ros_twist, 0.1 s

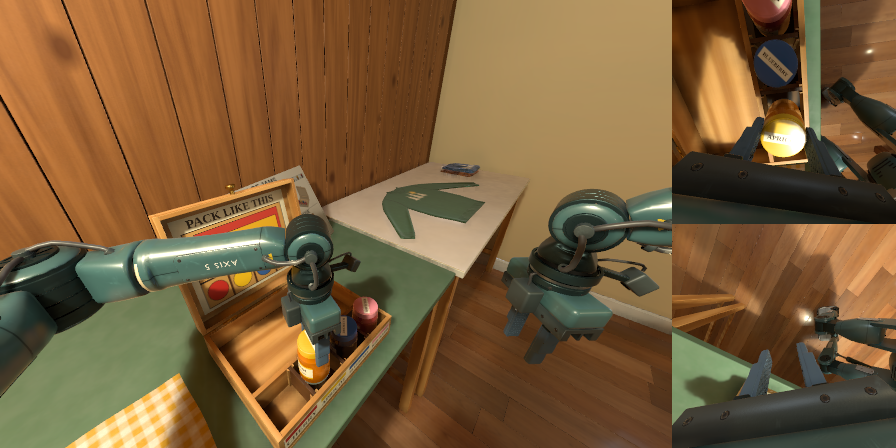R 358 -301 173, -1 1 -100, -100 0 1, 36. L 406 24 122, -1 0 -100, -90 -43 1, 55. Base. Camera 121 -4 508, 88 -3 -47, -4 -100 0

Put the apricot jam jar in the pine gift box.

right_twist: {linear: {x: 0.000, y: 0.000, z: 0.000}, angular: {x: 0.00, y: 0.00, z: 0.00}}
right_gripper: {position: 0.036}
left_twist: {linear: {x: 0.001, y: 0.001, z: -0.104}, angular: {x: 0.00, y: 0.00, z: 0.00}}
left_gripper: {position: 0.045}
cmd_vel: {linear: {x: 0.000, y: 0.000}, angular: {z: 0.00}}
